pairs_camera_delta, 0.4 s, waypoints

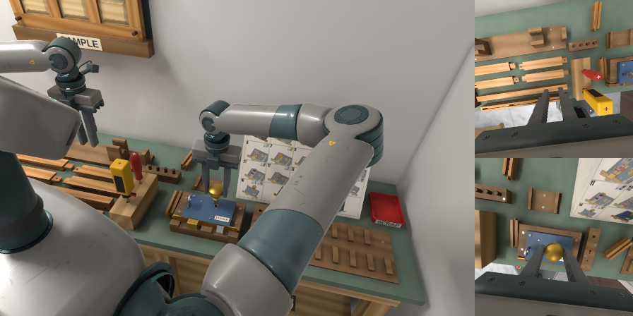R -64 98 948, -6 77 63, 98 17 -13, 47. L -439 -51 930, -5 78 63, 98 17 -13, 24. Base. Camera 805, 5 -77 -64

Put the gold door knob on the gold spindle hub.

R: position x=+0 y=+6 z=+6 rotation rx=-0.1 ry=+0.4 rz=+0.3 grip=-8 | L: position x=+0 y=+0 z=+0 | base forward=+0 left=+0 turn_left=+0.0
